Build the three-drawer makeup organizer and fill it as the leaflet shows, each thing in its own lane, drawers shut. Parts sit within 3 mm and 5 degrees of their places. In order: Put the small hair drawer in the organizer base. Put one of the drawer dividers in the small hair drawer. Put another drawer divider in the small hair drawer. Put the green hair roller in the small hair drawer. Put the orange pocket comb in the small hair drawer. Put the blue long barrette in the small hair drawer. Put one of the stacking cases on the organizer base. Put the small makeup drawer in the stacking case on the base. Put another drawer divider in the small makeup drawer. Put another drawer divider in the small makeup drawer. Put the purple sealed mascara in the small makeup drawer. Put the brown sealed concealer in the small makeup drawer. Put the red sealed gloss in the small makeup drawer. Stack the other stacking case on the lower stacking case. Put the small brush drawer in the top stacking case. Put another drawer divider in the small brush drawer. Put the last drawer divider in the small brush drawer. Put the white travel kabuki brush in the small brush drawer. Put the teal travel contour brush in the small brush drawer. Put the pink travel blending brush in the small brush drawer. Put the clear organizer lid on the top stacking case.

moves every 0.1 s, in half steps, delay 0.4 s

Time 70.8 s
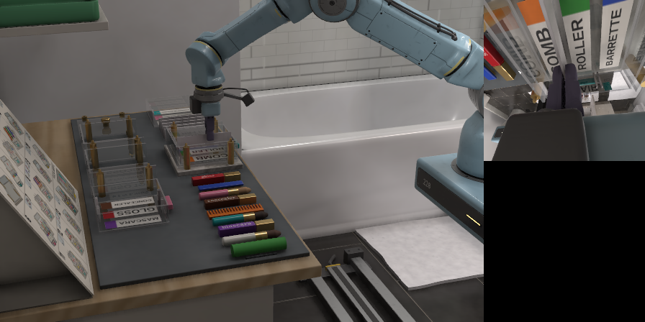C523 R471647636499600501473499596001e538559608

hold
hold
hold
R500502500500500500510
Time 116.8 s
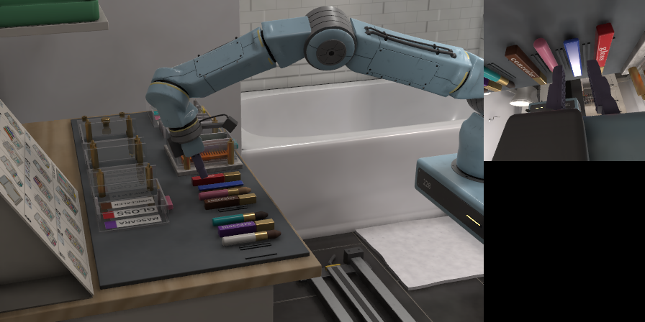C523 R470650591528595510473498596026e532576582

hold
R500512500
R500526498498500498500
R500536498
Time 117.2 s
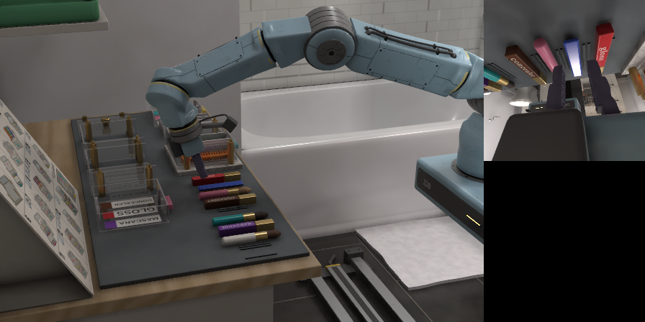C523 R470650591528595510473498596026e532576582

R498534500
R498526502
R499520504
hold
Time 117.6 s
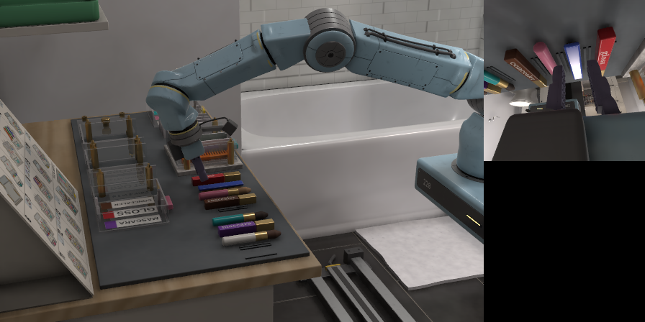C523 R469652591529595509473499596026e531578582

R500502502
R500500500500500500489
R500500500
hold
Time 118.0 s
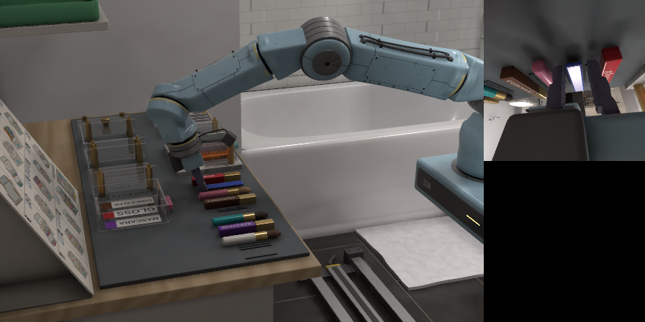C523 R469658591529595509473499596026e530581583

hold
hold
R500500500500500500495
hold
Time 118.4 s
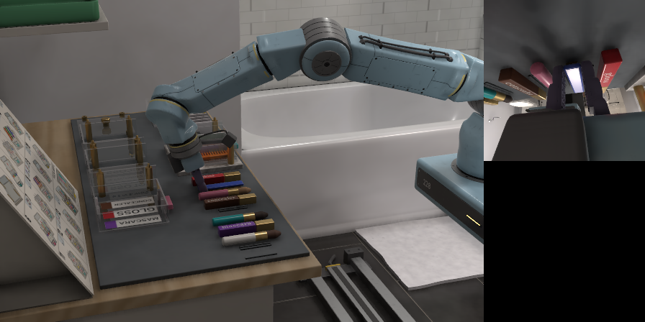C523 R469659591529595509473499596019e530582583

hold
hold
hold
hold
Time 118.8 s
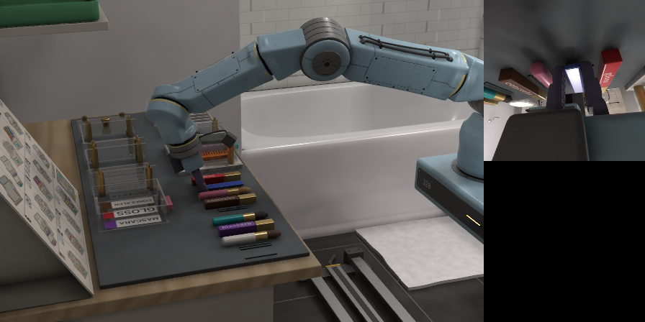C523 R469659591529595509473499596019e530582583

hold
hold
hold
R500496500
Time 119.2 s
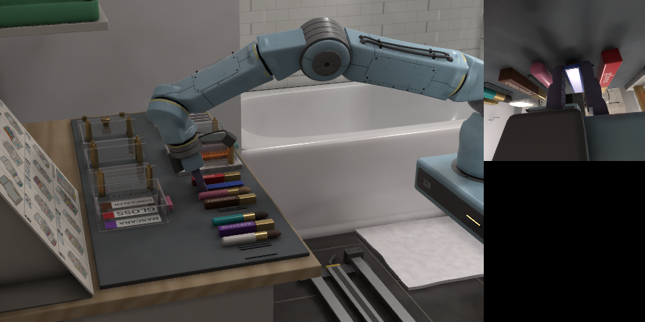C523 R469659591529595509473499596019e530582583

R500480500
R498460502
R497434513501500504500e512462500
R493420526499500506500e518452507
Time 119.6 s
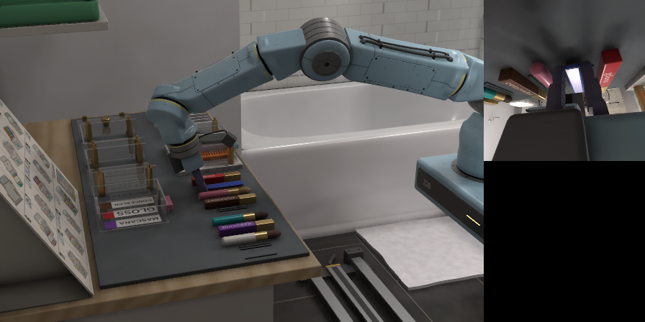C523 R469659591529595509473499596019e530582583

R491418545496498509500
R485430564496498511500
R482444579495498515500
R479456588496496519500
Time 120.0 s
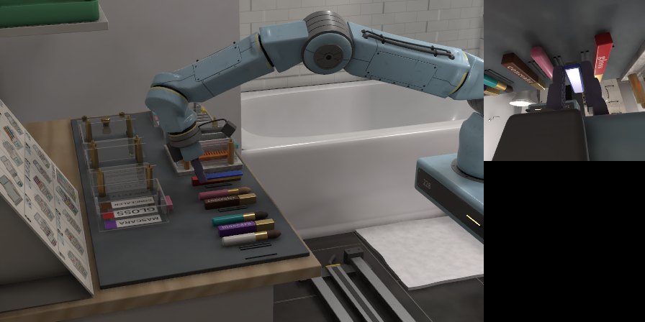C523 R469651593528596509473499596019e531577583

R478472592494498520500
R475482597494498520500
R476492599494498522500
R477500595494498522500
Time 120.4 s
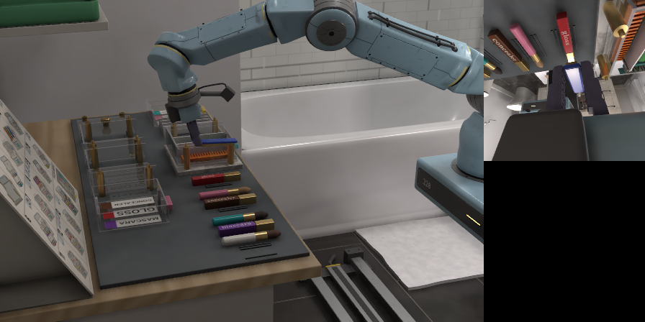C523 R466635605519598507472499596019e534567591

R478510592494498520500
R479516584493498518500
R484520562497498513500
R493518534498498509500
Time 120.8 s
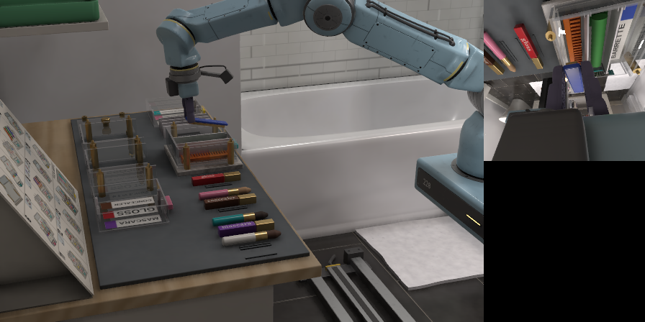C523 R461630626504600502470499595019e535564604

R497512515
hold
hold
hold
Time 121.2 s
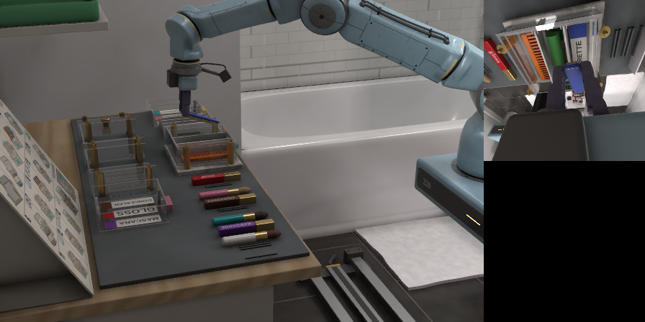C523 R457633644492600498468499595019e535567617

hold
hold
hold
hold
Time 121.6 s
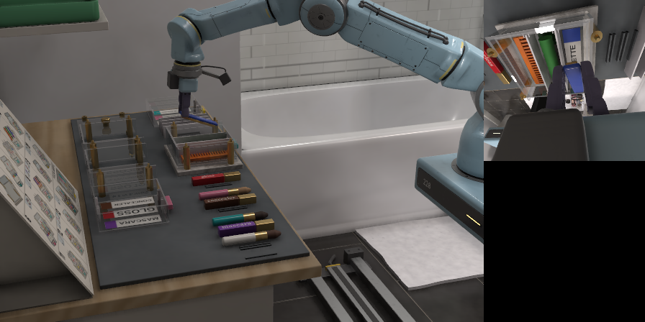C523 R456635646490600498467499594019e535568618

hold
hold
hold
hold
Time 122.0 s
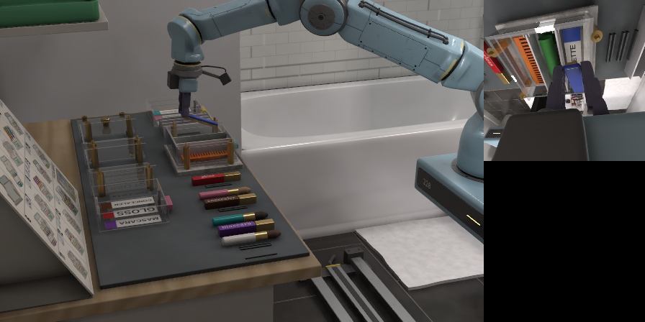C523 R456635646490600498467499594019e535568618

hold
hold
hold
hold
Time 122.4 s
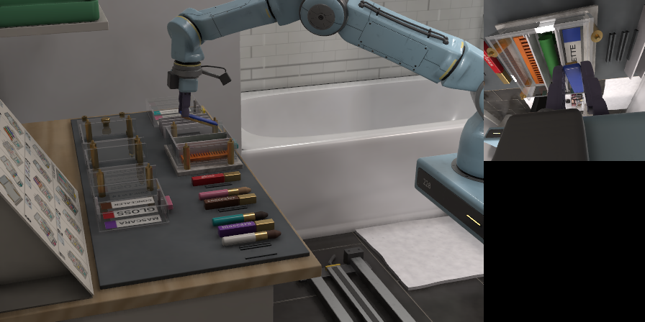C523 R456635646490600498467499594019e535568618

hold
hold
hold
hold
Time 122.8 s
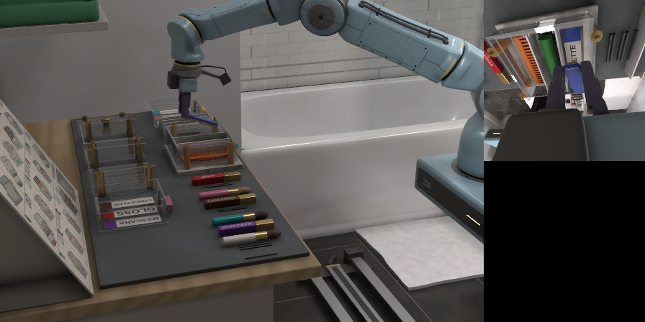C523 R456635646490600498467499594019e535568618

hold
R500518498
R500534498
R500544498502502500500
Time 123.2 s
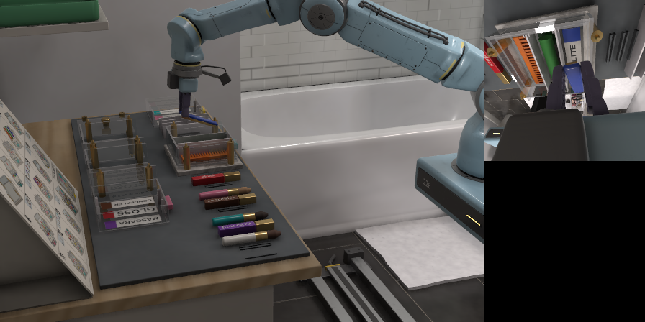C523 R456635646490600498467499594019e535568618

R500540500
R500530500500500500500
R500518500
R502508500
